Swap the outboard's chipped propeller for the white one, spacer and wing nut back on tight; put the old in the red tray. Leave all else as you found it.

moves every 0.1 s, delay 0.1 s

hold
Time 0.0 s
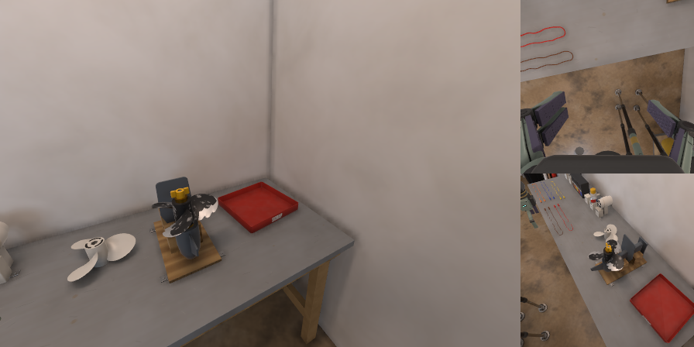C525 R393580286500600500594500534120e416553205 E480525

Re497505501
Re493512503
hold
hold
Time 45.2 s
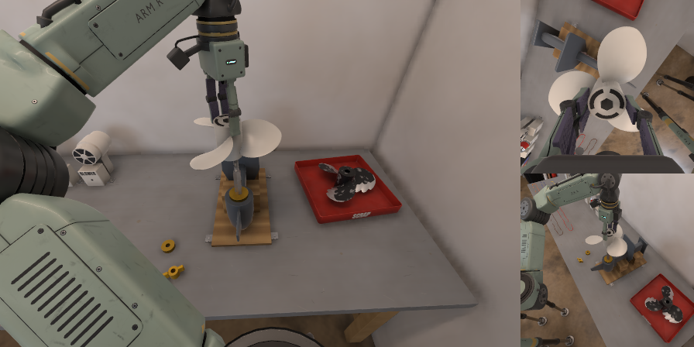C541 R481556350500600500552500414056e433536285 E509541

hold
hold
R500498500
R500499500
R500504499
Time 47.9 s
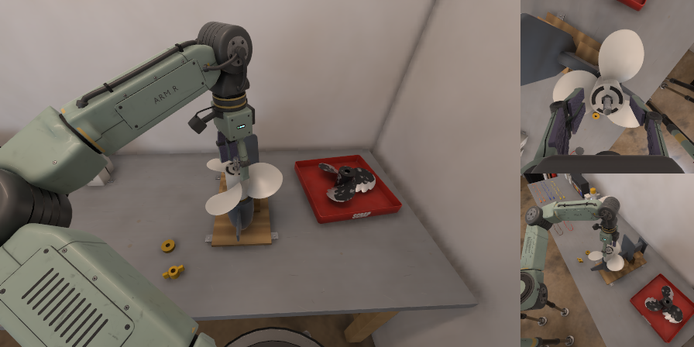C541 R483582349500600500552500414074e426550285 E509541

R490471497e503487494
R479481493e496495488
R464491489e488503479
R453496486e485500467
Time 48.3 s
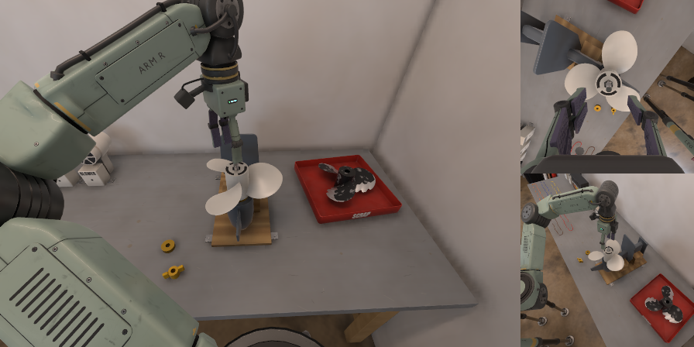C541 R478570347500600500552500414063e427545282 E509541

R448500485e485498461
R448501484e486502464
R449506485e489503465
R449512486e491502464
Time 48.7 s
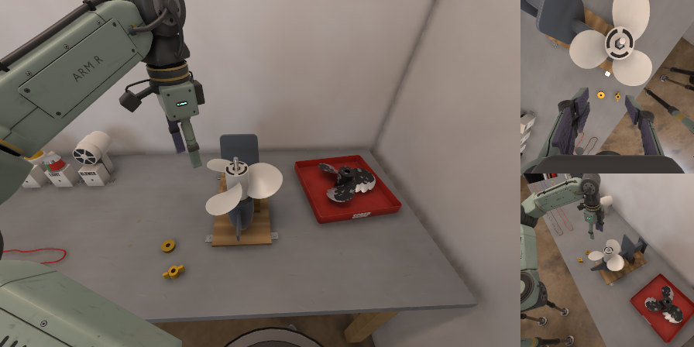C541 R457570341500600500552500414060e420546267 E509541

R454522486e490510469
R461532488e492509472
R469542491e494508473
R476547493e493515481
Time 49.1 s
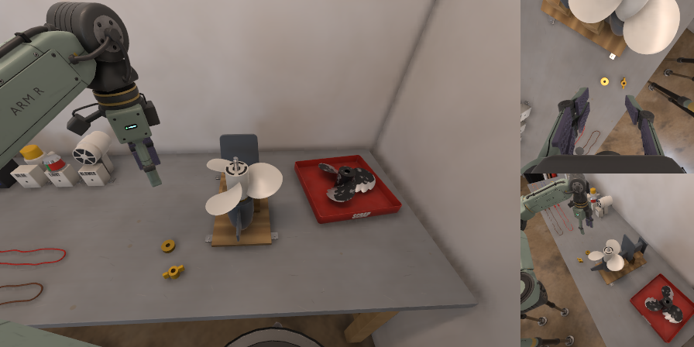C541 R437579335501600500552500414060e416549253 E509541

R484552495e491524487
R490553497e491527490
R496553498e492528492
R499555499e493529494
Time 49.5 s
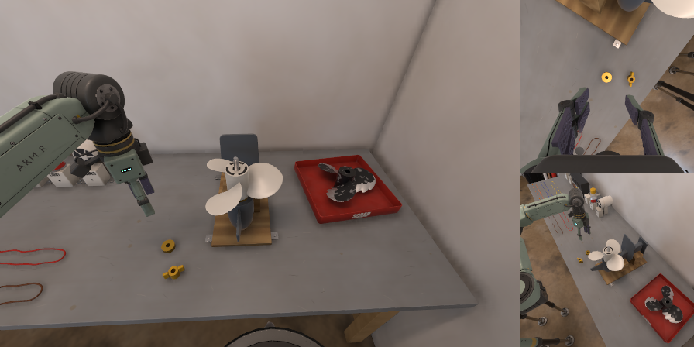C541 R429601333500600500552500414060e412558246 E509541

R500555500e495526497
R500553500e496525498
R500547500e497523500
R500538500e498518500
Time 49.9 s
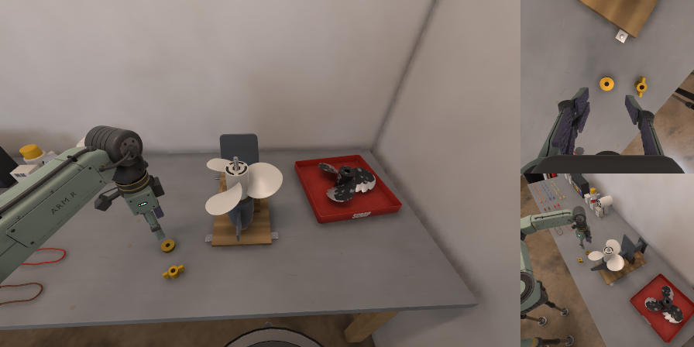C541 R429624333500600500552500414060e410569245 E509541

R500526500
R500514500
R500505500
hold
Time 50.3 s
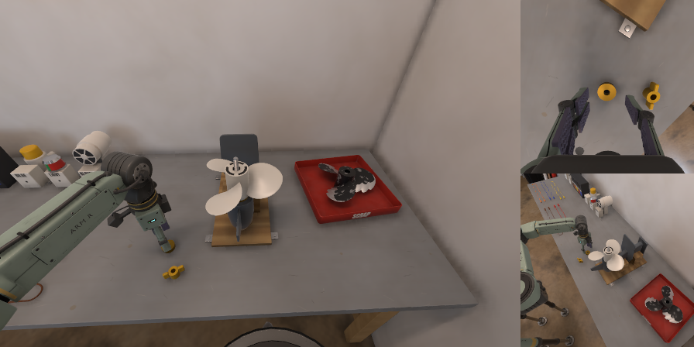C541 R429637333500600500552500414060e409576245 E509541

hold
hold
hold
R499511500500500500494
R499522500
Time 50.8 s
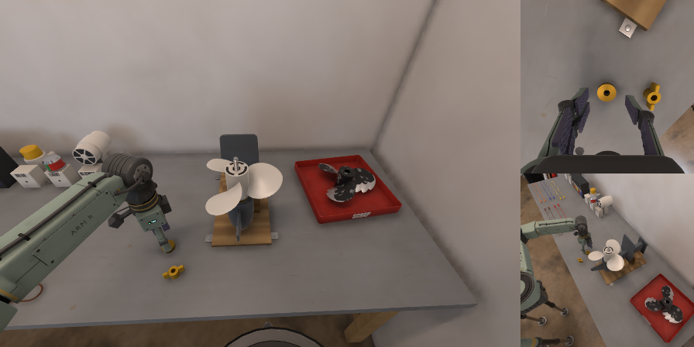C541 R429637333500600500552500414060e409576245 E509541

R499521501500501500500
R500513501
R500508500
R500506500500500500475
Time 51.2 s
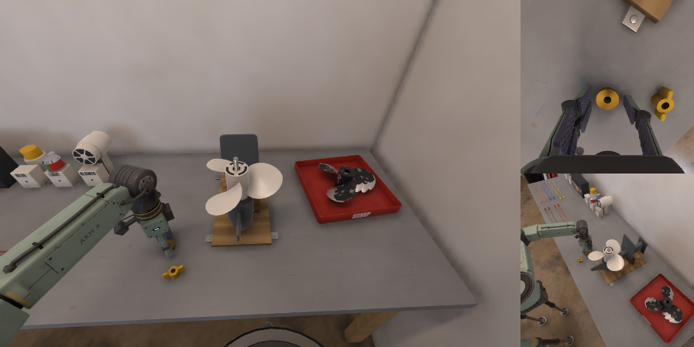C541 R429645333500600500551500414054e409580245 E509541

hold
R500501500500499500500
hold
hold
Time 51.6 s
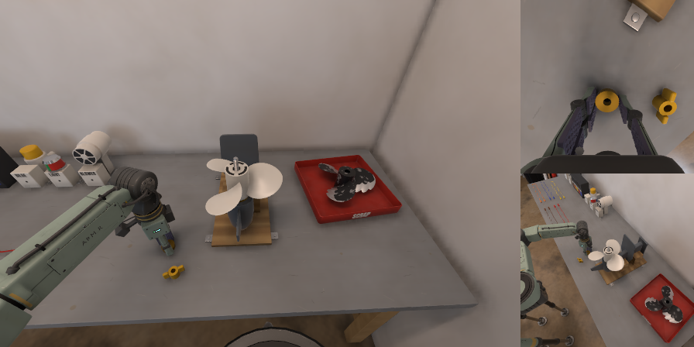C541 R429646333500600500552500414035e409581245 E509541

hold
R500494500500500500492
R500486500e500491499
R500472500e501481501
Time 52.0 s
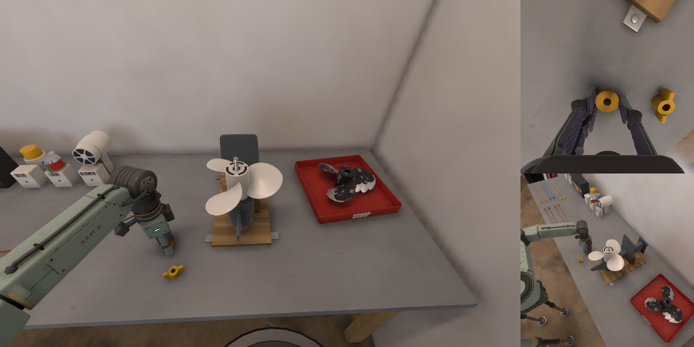C541 R429645333500600500552500414035e409581245 E509541

R500459500
R500451500
R500449500
R500448500e504473502
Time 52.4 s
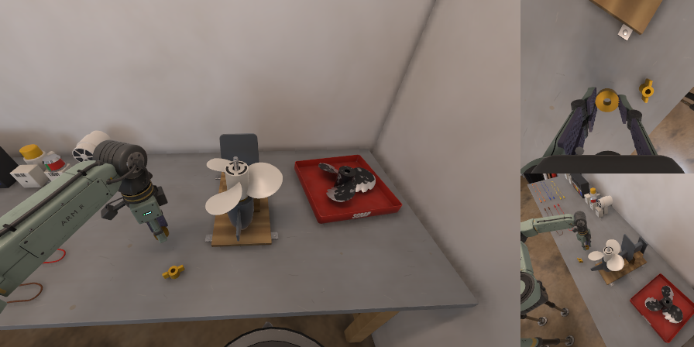C541 R429627333500600500552500414035e410572244 E509541

R501447500e505470503
R502447501e506472505
R504449502e506476507
R507448503e508474509
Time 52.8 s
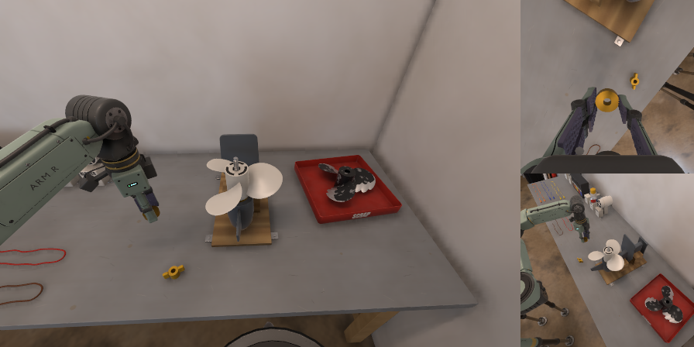C541 R429604333500600500552500414035e412561246 E509541

R511449503e509473510
R517451505e510473513
R523455507e511474516
R531461510e509484523
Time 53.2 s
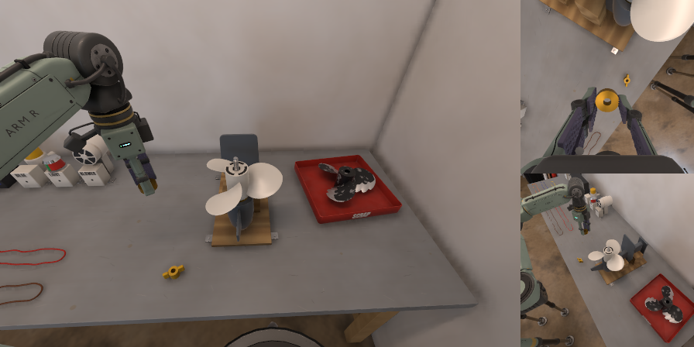C541 R435582335500600500552500414035e415550250 E509541

R538467512e507495531
R543478513e507498534
R547487514e509499535
R550493515
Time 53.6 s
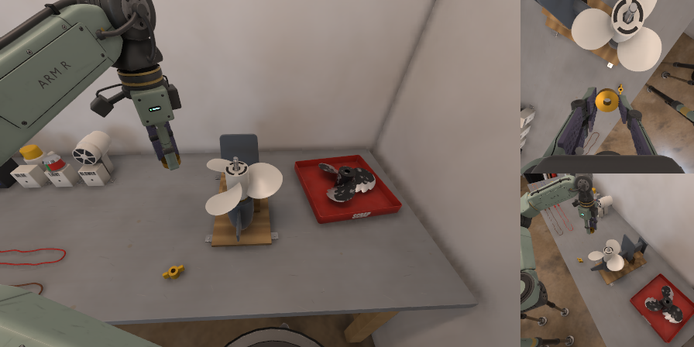C541 R452570340500600500552500414035e419545262 E509541

R550496515
R549498514
R547500514e517489527
R536506511e513493519
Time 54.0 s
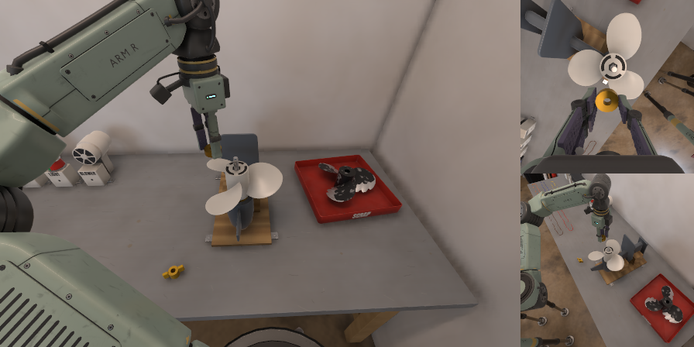C541 R474568346500600500552500414035e425542276 E509541

R523511507e507499512
R510511503
R503507501
R500504500
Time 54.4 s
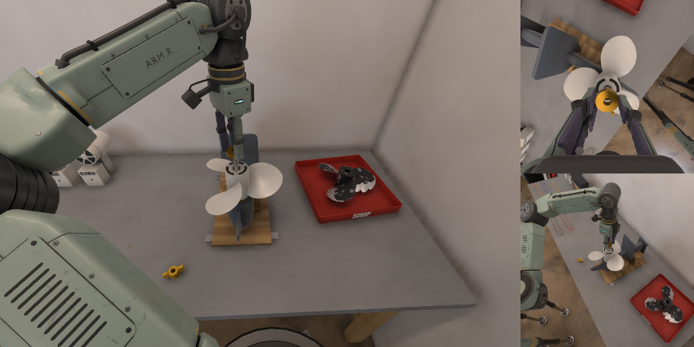C541 R482572349500600500552500414035e429541282 E509541

hold
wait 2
R500500500
R500502500
R500505500
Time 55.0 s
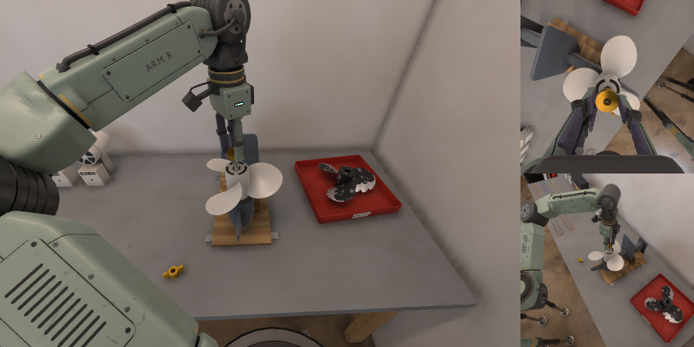C541 R482573349500600500552500414035e429541282 E509541

R500507499
R500512499
R500516500
R500516500
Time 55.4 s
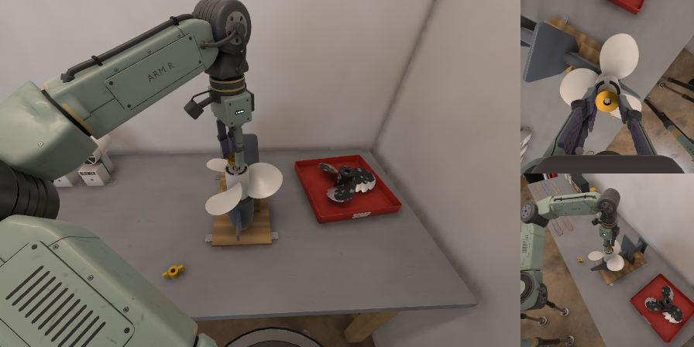C541 R482577349500600500552500414035e428543282 E509541

R500514500500500500519e497504499
R500508500
hold
hold
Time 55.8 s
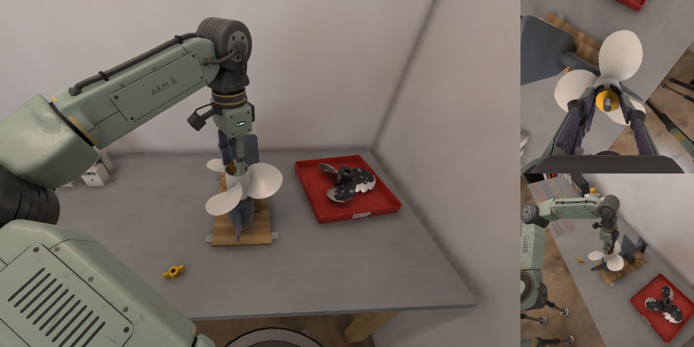C541 R482582349500600500552500414042e426546282 E509541

hold
hold
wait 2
R500482500
R499466499500500500506
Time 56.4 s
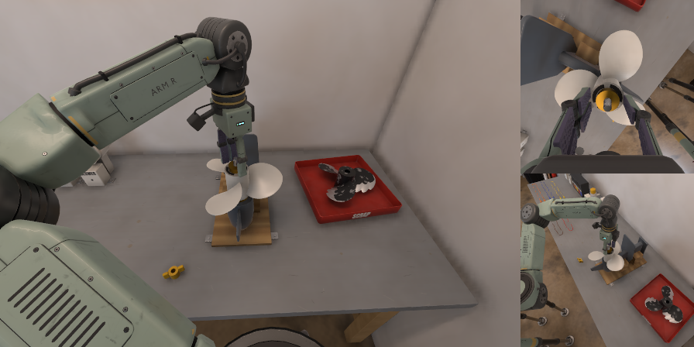C541 R482582349500600500552500414054e426546282 E509541

R492468493e504486492
R483479486e495495484
R471490476500501500500e484509477
R463497468e478516468
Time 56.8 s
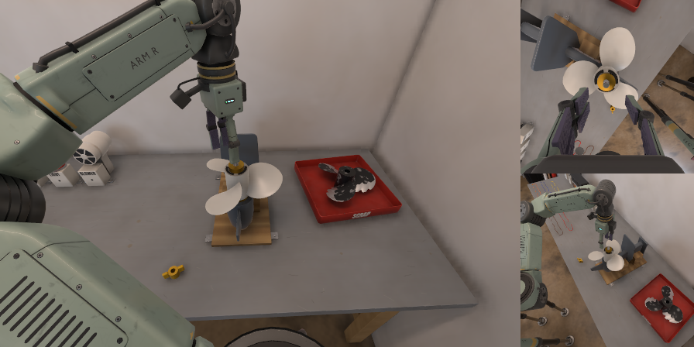C541 R477570344500600500551500414060e427541279 E509541

R458500465e480510457
R458502465e486499447
R458506465499501501500e490498444
R460512466e491506450
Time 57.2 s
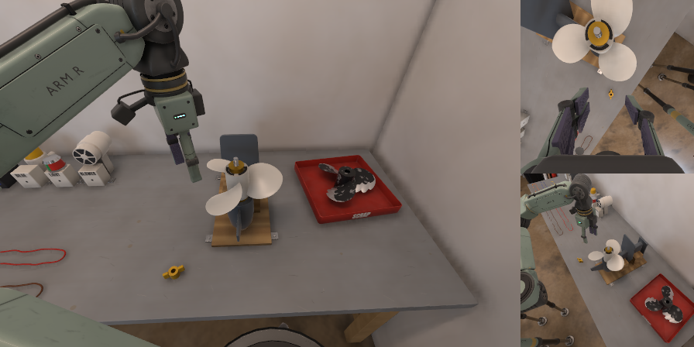C541 R460570330500600501551500414060e419546261 E509541

R463522470499501500500e494508450
R468532474e496510454
R475541479499501500500e499508459
R482547485e498513469
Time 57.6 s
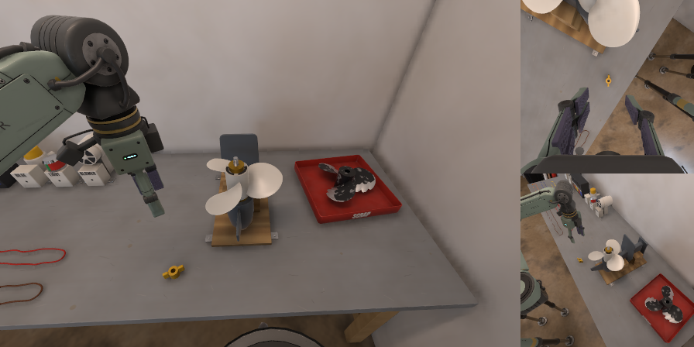C541 R444581317501600500549500413060e416549239 E509541

R487551489500501501500e495522479
R492554493e493528486
R496554497e494527492
R499553499500501500500e495525496
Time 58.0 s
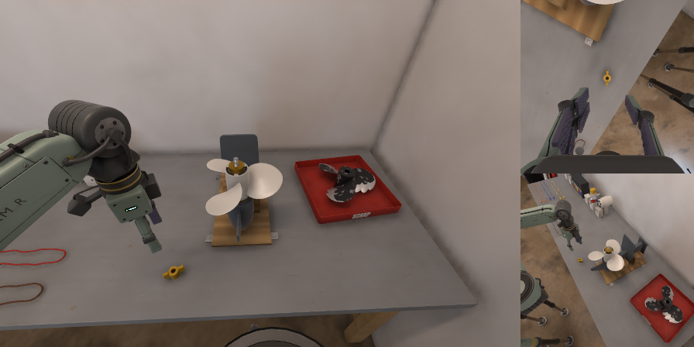C541 R440604313500600500548500412060e414558229 E509541

R500554500e495526498
R500552500e495527498
R500548500e496526498
R500538500e498518499
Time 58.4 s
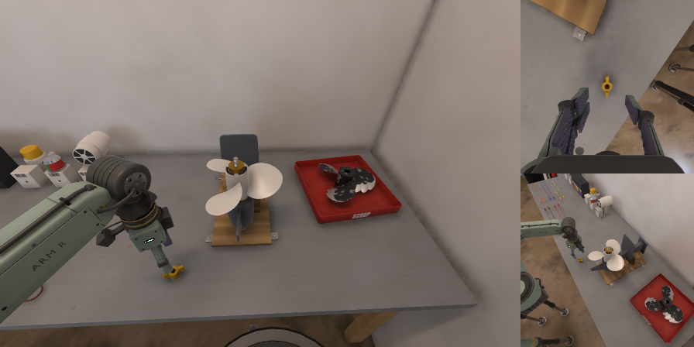C541 R439625313500600500547499412060e411569228 E509541

R500525500
R500514500
hold
hold
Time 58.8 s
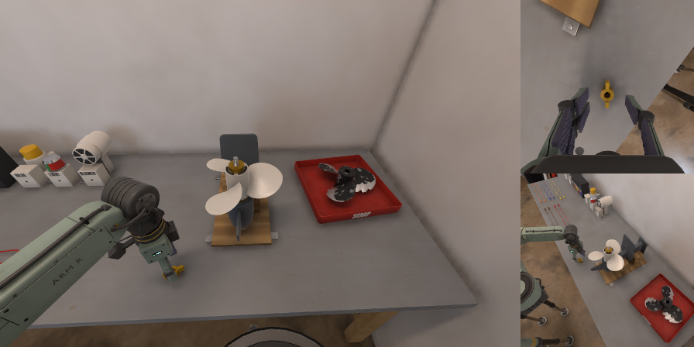C541 R439636313500600500547500412060e411575227 E509541

hold
R500500499
hold
R500500500
hold
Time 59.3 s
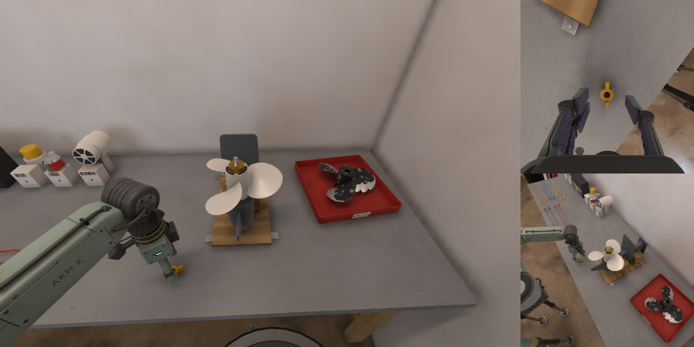C541 R439637313500600500547500412060e411575227 E509541

hold
R500511500500500500484
R499521500
R500519500500501500500
R500512500
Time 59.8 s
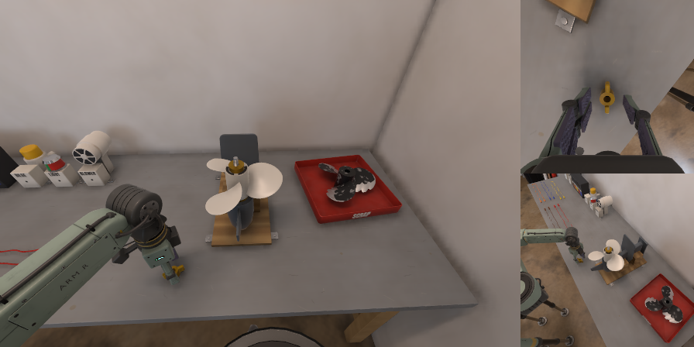C541 R439641313500600500547500412053e411578227 E509541

R500508500
R500507500500500500473
hold
R500501500500499500500
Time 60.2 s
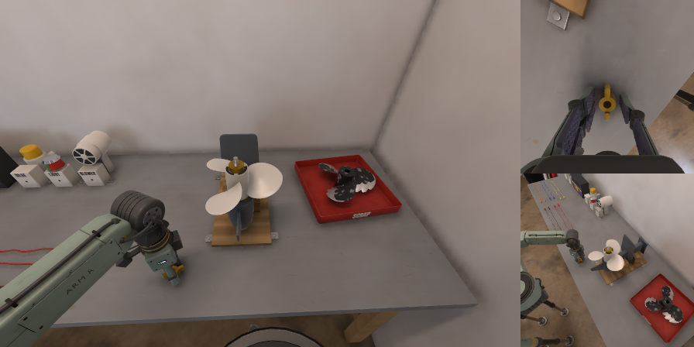C541 R439646313500600500547500412037e411580227 E509541

hold
hold
hold
R500494500
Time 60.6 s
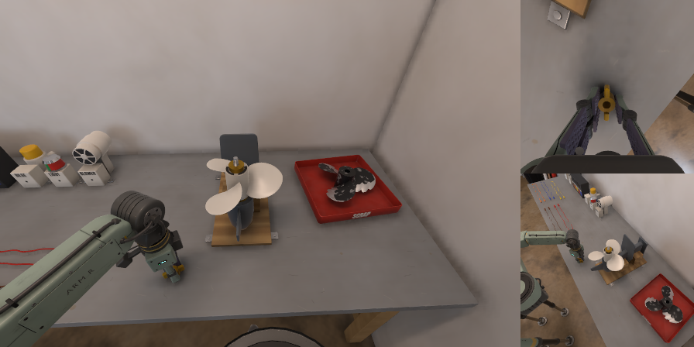C541 R439646313500600500548500412024e410580228 E509541

R500486500e500490498
R500470500500500500490e501481499
R500456500e502476500
R500447500e503473500
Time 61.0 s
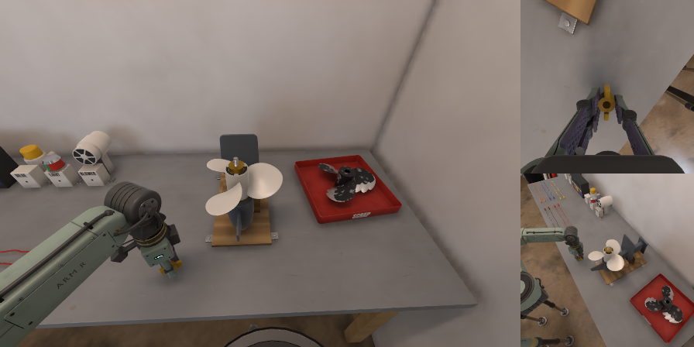C541 R439637313500600500547500412023e411576227 E509541

R500444500e503475501
R500442501e504473502
R501442502e505471504
R503442503e505472507
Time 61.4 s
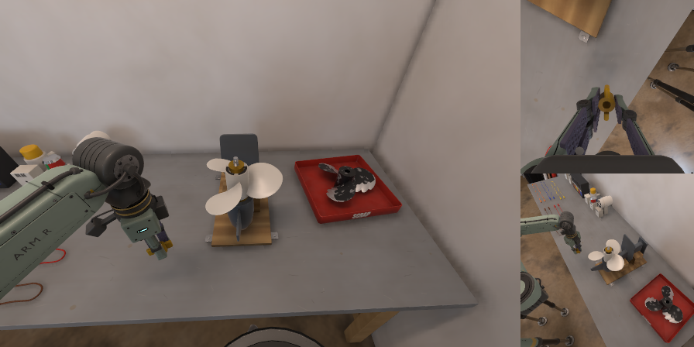C541 R439612313500600500548500412023e412565227 E509541

R505443504e506471510
R509445508e507470515
R514447512e508470520
R520450518e505478531
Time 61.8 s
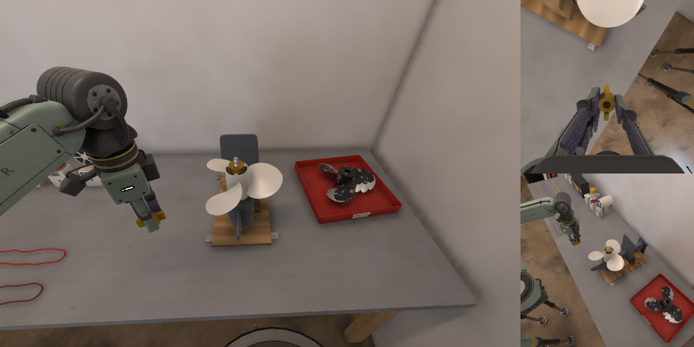C541 R442588316500600500548500412023e415552232 E509541

R526457523e503487542
R534467529e503493552
R540478534e506495556
R542488536e509498557
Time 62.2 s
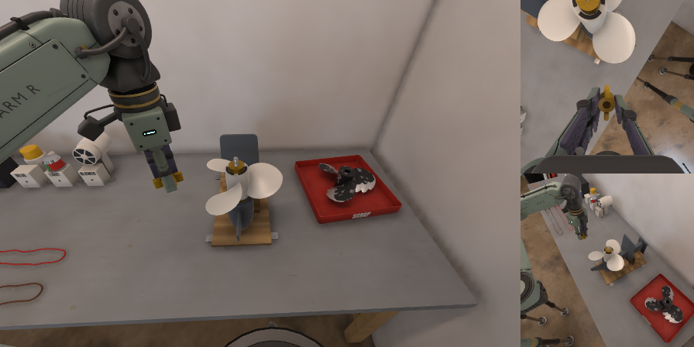C541 R455572326500600500547500412023e417545248 E509541

R543495536e513499555
R543499536e517495549
R543500536e521490543
R535503529
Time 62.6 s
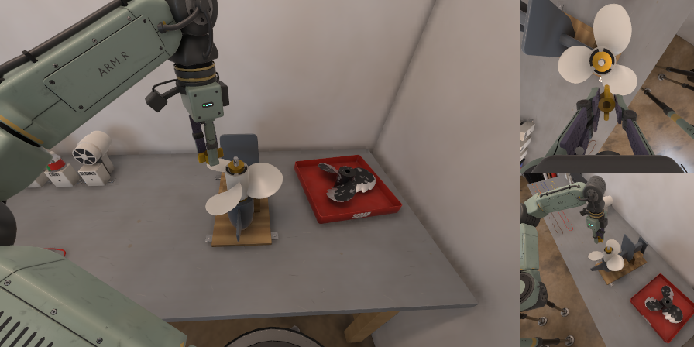C541 R471569340500600499547499412023e423543272 E509541

R525507520
R512508511
R503507504
hold
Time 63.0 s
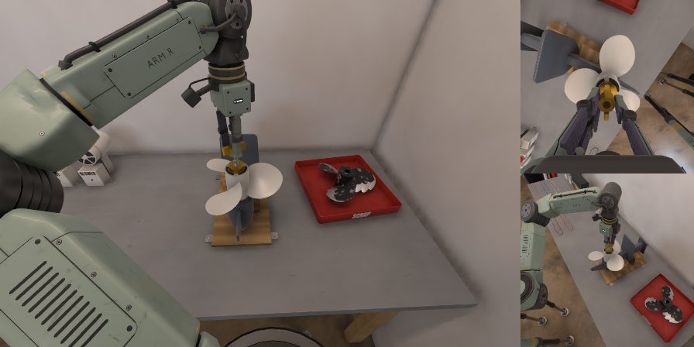C541 R482572349500600499547500412023e429541283 E509541

hold
hold
R501502499
R501504498
R501506498
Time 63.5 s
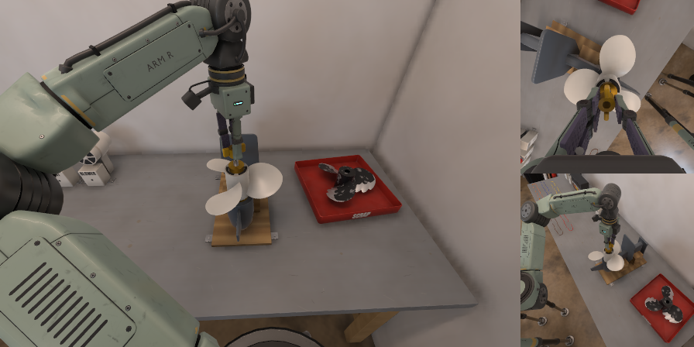C541 R482573349500600500547500412023e429542283 E509541

R500507499
R500509500
R500511500500504500500e497505499
R500507500500523500500e497510504
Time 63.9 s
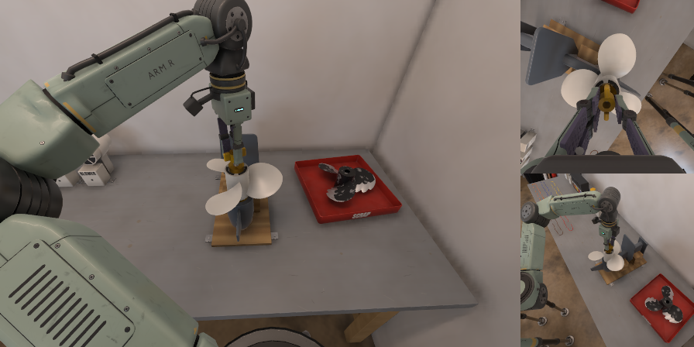C541 R483576348500600500547500412023e428544283 E509541

R500503500500543500500e496518509
R500502500500553500500e498510505
R500502499500552500500e498507502
R500502499500534500500
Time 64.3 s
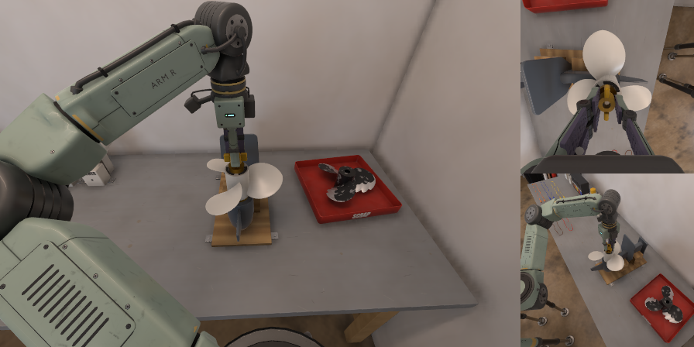C541 R483577349500600500498500400023e427548285 E509541

hold
R500502499500503500500
hold
hold
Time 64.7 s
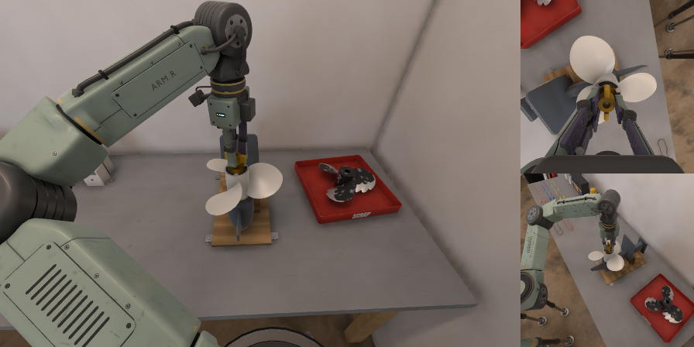C541 R482577349500600500468500405023e426550286 E509541

R500502499500500500533
hold
hold
hold
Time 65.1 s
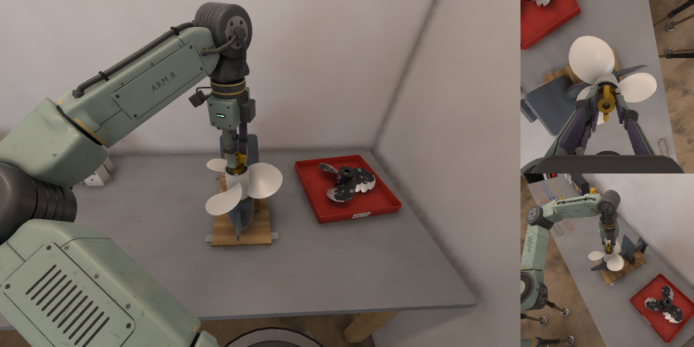C541 R482578348500600500468500405030e426550286 E509541

hold
hold
hold
hold
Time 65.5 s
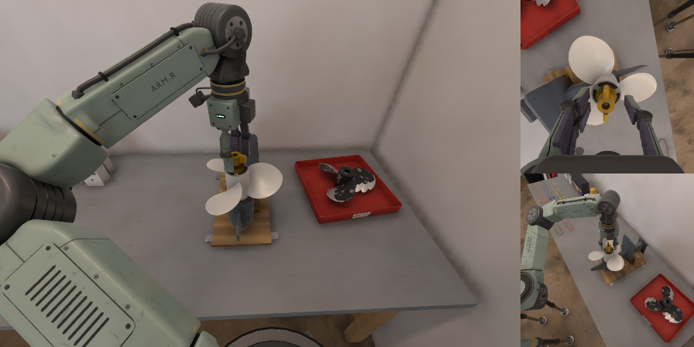C541 R482578348500600500468500405056e426550286 E509541

R499500502
R494499509500497500500
R489498518500494500500
R489499524500493500500e507496508
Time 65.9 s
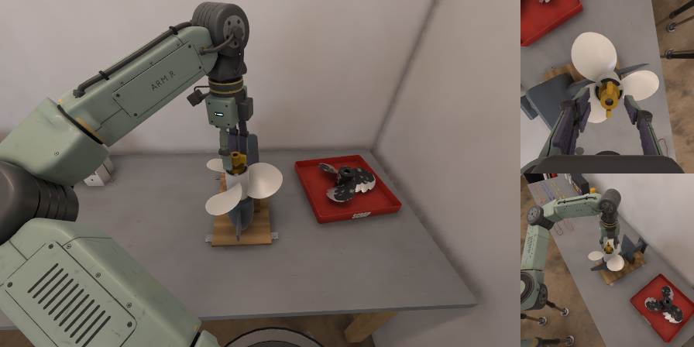C541 R481578351500600500471500404056e427550286 E509541

R494500525500492500500e509495511
R503500524500491500500e512495515
R512500521501491500500e513495516
R519500512501491500500e512494512
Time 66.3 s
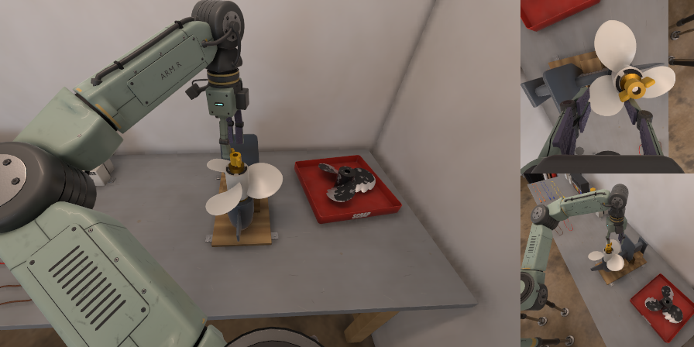C541 R480577361500600499483499402056e431548292 E509541

R523500501501491500500
R520500489501491500500
R514500481500491500500
R502500476500491500500
